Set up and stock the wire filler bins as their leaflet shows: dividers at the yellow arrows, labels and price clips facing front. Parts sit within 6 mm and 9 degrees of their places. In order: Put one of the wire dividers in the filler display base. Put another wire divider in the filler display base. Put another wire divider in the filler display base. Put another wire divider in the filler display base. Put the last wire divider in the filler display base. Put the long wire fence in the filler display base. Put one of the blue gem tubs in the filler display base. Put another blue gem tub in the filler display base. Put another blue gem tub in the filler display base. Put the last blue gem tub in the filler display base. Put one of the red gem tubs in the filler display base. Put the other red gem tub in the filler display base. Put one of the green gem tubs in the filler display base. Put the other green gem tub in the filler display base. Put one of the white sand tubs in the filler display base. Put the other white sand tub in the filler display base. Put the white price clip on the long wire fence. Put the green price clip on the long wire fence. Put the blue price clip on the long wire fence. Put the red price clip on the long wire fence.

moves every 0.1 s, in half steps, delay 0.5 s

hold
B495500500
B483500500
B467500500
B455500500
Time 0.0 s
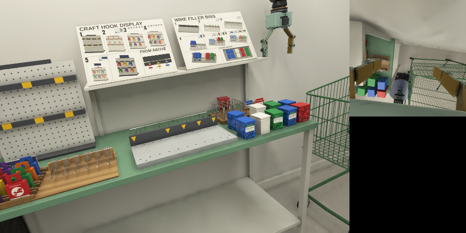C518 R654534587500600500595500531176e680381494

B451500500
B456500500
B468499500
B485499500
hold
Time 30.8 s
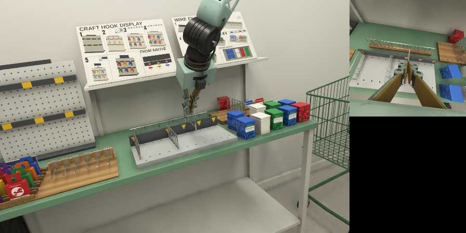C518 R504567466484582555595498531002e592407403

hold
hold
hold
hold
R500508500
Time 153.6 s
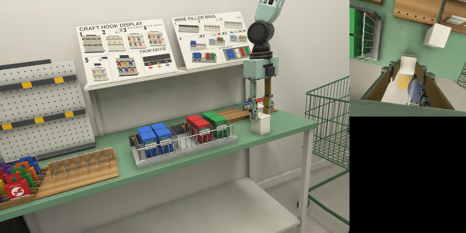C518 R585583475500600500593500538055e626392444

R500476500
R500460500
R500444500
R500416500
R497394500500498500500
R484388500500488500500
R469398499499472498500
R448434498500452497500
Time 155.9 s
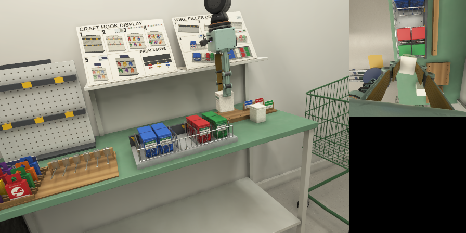C518 R543550474502600499481501598055e620390430

R423500497501430504500
R422498498501428504500
R423500497500428503500
R423500497501428504500
R423506497501430504500
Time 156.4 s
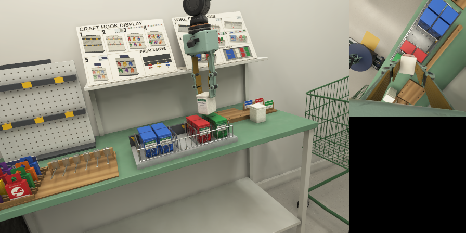C518 R523550473502600499425502566055e609399429

R429516498501434504500
R445552498500450503500
R468586498500470503500
R487590500501488504500
R497564500
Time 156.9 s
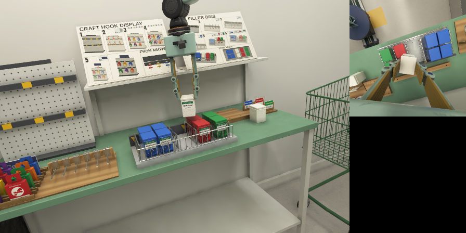C518 R503550472502600499400502506055e597411429

R503534500
R503522500
R503508500
hold
hold
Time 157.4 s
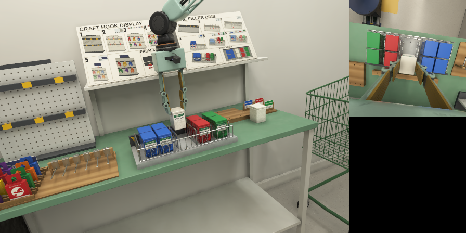C518 R491565472502600500405501468055e586426431

R500508500
R500520500
R500528500
R502522499
R502514499
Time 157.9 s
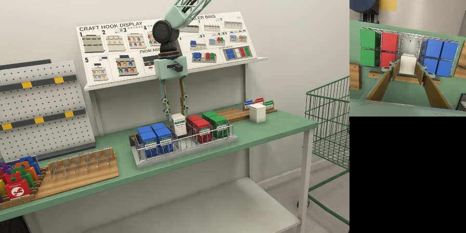C518 R491571472500600500405500468055e586428431

R500510500
hold
hold
hold
R502502499500500500510
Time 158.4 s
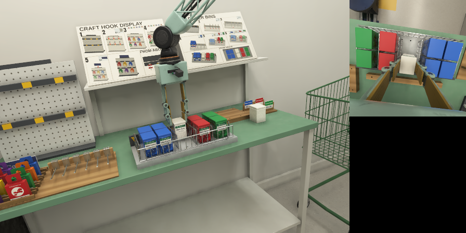C518 R491576472500600500405500469055e584430432

hold
hold
R500502500
hold
hold
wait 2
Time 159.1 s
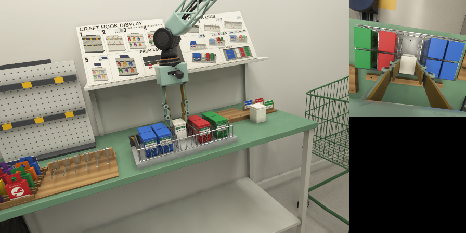C518 R491577472500600500405500469056e584431432

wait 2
R501488502
R501474502
R501460502
R507456502
R536458513500500500503
R570462527
R599476539
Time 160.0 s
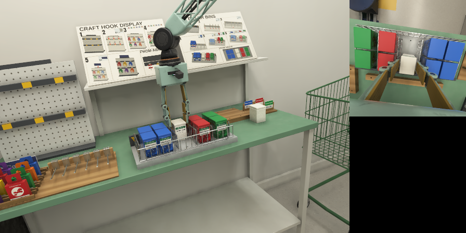C518 R491577472500600500405500469065e584431432

R617490545499502498500
R627500547
R628500549
R628500549499502496503
R627500547499504496500
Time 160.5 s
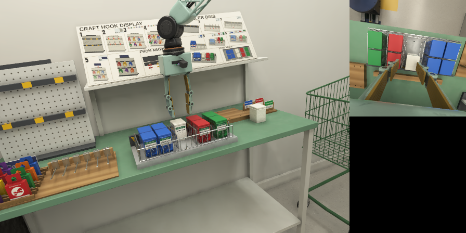C518 R498567474499600501405500469065e591421432

R627500547
R625500549
R625502549499502496500
R627502547
R628500549
